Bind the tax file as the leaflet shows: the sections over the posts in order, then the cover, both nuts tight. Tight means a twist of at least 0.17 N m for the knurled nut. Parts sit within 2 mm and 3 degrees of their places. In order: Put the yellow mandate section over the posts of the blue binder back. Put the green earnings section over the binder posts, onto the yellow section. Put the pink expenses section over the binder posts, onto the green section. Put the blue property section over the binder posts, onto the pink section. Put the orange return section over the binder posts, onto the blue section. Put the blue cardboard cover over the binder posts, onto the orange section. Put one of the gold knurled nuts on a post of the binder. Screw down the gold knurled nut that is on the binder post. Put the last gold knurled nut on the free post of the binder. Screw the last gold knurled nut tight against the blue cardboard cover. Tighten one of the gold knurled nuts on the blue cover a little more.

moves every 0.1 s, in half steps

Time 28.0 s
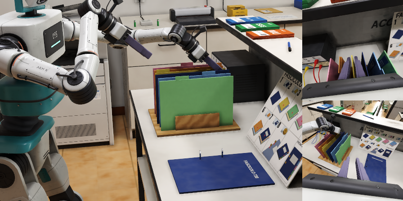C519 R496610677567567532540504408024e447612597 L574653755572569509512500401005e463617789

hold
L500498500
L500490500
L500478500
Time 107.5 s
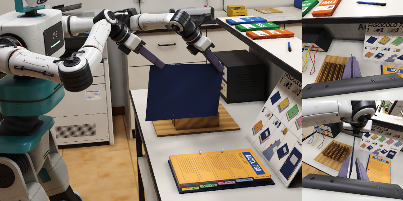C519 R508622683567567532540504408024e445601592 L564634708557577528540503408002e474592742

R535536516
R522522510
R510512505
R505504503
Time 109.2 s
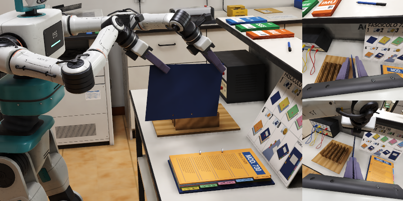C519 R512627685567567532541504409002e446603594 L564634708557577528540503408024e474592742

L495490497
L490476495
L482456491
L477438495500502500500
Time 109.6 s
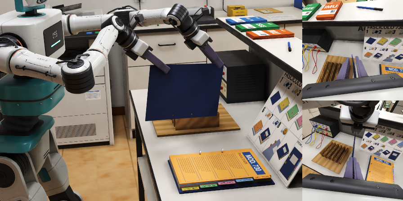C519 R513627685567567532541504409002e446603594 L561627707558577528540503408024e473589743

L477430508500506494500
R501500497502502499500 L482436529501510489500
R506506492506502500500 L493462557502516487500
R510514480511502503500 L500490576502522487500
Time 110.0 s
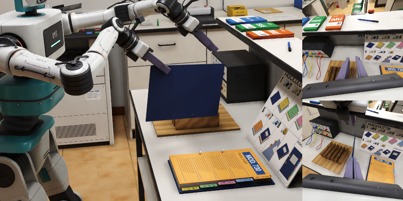C519 R513627684567566534540507409002e446604593 L558616715567571522530501405024e474585758

R517526463518504504500 L498520585499530492500
R525534448526506508500 L492540585499534496500
R531540439531506511500 L490550583499536498500
R533544432533506510500 L489556582500538500500
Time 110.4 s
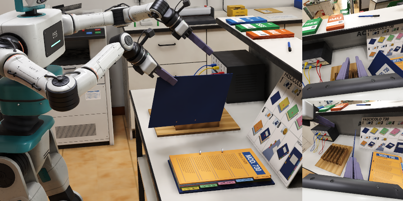C519 R519636672563563545535529411002e436612583 L557624734573568503504500400024e466593788

R534544430535508510500 L489556582501536502500
R534544430535508510500 L489550575501534502500
R527546430535508510500 L490540560500528500500
R522548427534510508500 L493530542498518501500
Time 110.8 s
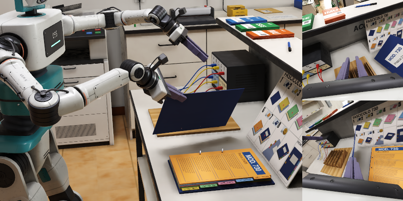C519 R526646656561554558527555421002e425620575 L554635749572568486481500402024e453599808

R519548424533512506500 L495516523499510503500
R514550422533514506500 L499506509501504502500
R512552420533514506500 L501502502
R510552421533514506500 L500502500500500500500
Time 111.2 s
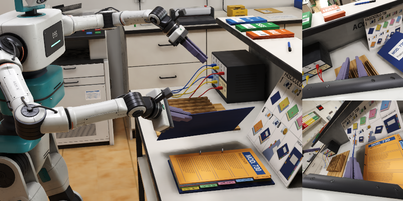C519 R529657639565540565517575436002e414628573 L554636751571569484478500403024e450600810

R510552421535514505500
R510552423535512505500
R510552423535512505500
R510550423533514506500
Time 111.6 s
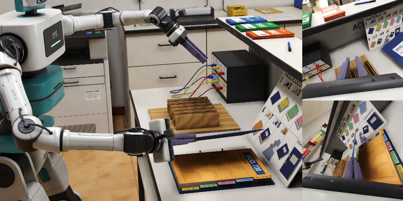C519 R531669621569525568508590458002e410640578 L554636751571569484478500403024e450600810

R510548427531514505500
R508542434528512503500
R505534452520508504500
R505520469513506502500
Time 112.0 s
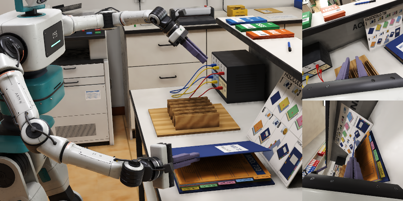C519 R533678608573514566503597475002e414645585 L554636751571569484478500403024e450600810

R503508484507504502500
R503502495
hold
hold
hold
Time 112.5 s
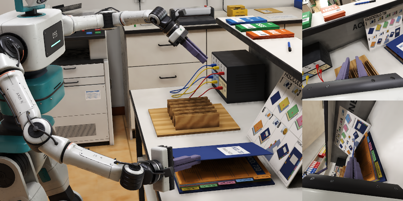C519 R533678607574514566502597477002e416644586 L554636751571569484478500403024e450600810

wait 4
R500500500
R499502498501500497500
R499504498
R499506498
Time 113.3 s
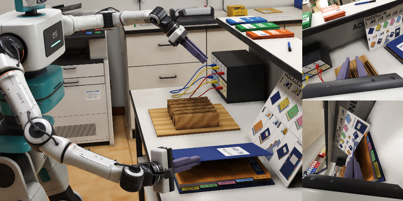C519 R533679607574513566503597477002e416645587 L554636751571569484478500403024e450600810

R499508498502500499500
R500508500
R500508500501500497500
R498508501
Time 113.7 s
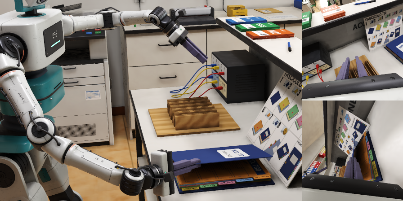C519 R533681606574513566504597477002e418645588 L554636751571569484478500403024e450600810

R500508500502500499500
R500508500
hold
R498502501
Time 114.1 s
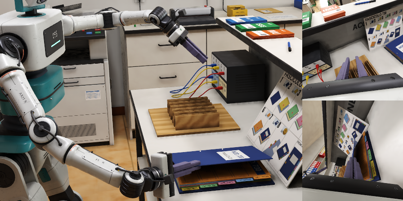C519 R533683606574513566503597478002e419645589 L554636751571569484478500403024e450600810

hold
hold
hold
R500500500502500499540 L494506506501498504500
R500500500502500499540 L488514515504496507521e499490503
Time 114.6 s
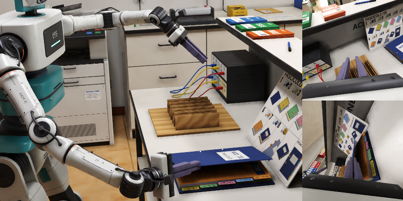C519 R533683606574512566503598478002e419645589 L553637751570570484478500402024e450600810

R500498500499500498540 L481524525507494515500
R498498501499500498540 L470534535509490522500
R497498499502500499540 L461544542511488528500
R497500492502500499533 L457550548512486530500
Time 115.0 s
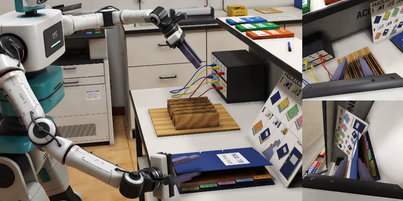C519 R533683606574512566504598478045e419645589 L547644758559580494485504401045e450598810

R499500479 L459550547509482528500
R499498465 L463546540507478527500
R497490453498500501500 L471536528502474520500
R493484447 L479528520498472513500
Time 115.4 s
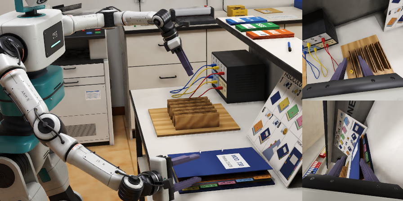C519 R532682599574512566504597478061e424641589 L539654767543590506500506400045e451599809

R488478464497504503500 L486520515497474509500
R483476487496506506500 L492514509496478506500
R480476496496504508500 L493510504495482504500
R479474501496506508500 L493510504496482501500
